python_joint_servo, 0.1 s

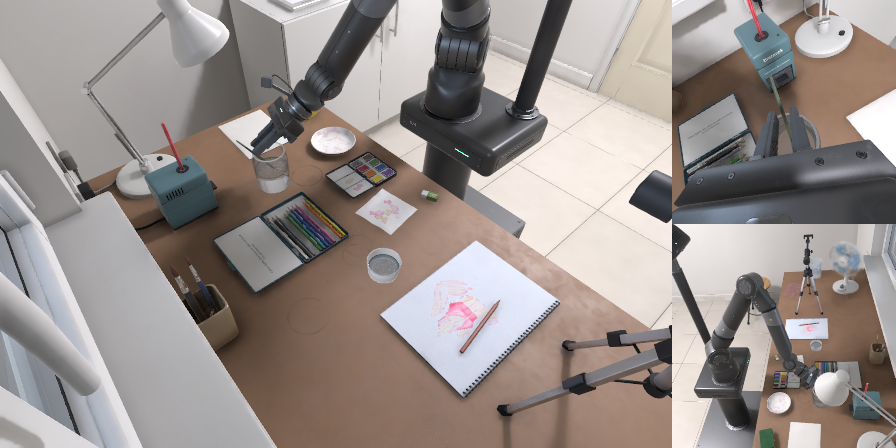R joints -28 31 -44 133 -13 -30 33, 606 -134 128, 75 -27 -61, -34 -94 0, 17. Camera 962 636 754, -40 -53 -74, -78 63 -3
arm.servo_j([-0.486, 0.549, -0.765, 2.329, -0.223, -0.525, 0.577])
arm.gripper.move(0.017)

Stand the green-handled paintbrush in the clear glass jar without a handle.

arm.servo_j([-0.502, 0.525, -0.778, 2.343, -0.220, -0.513, 0.565])
